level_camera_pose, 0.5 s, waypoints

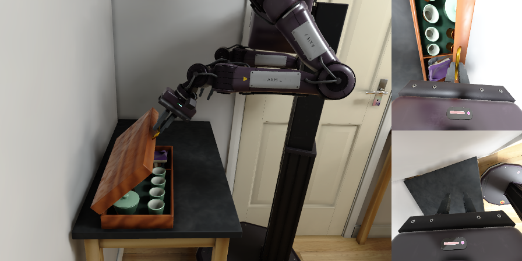R 70 435 1363, -31 95 4, 94 32 -13, 30. L -92 386 852, -58 82 -4, -81 -58 -6, 8. Base. Camera 600, 3 41 91, 100 -6 0
R517609591469595504594532487030 L477596463442582496419442494008 B500500500

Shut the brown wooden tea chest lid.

L478598463442582496419442493007
